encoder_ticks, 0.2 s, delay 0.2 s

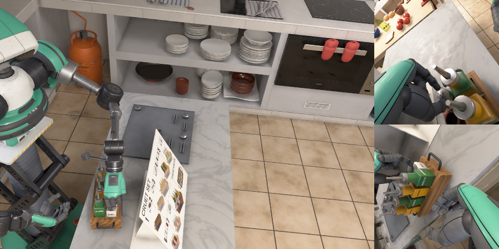R joints -51 67 23 126 121 -37 52, 320 -194 140, -2 100 -7, 68 -4 -73, 30, tips 15 24 125, 21 70 125, 4 69 125, -12 70 122, -28 72 109. L joints 66 13 -74 82 65 -58 -2, 482 -123 118, 1 0 -100, -41 91 0, 9, tips 16 -29 123, 16 -63 125, 7 -44 66, -10 -42 59, -22 -41 54. Torso joints 350. Base. Camera 917 -818 1232, -19 73 -66, 94 32 9
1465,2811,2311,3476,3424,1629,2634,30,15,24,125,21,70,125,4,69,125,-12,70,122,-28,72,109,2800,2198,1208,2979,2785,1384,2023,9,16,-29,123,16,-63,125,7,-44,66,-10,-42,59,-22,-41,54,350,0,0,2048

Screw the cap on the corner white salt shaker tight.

1472,2816,2305,3471,3428,1629,2634,30,15,24,124,21,70,125,4,69,125,-12,70,122,-28,71,109,2800,2154,1233,2852,2956,1346,1686,0,15,-35,123,16,-59,124,7,-44,67,-10,-41,59,-21,-40,53,349,0,0,2048
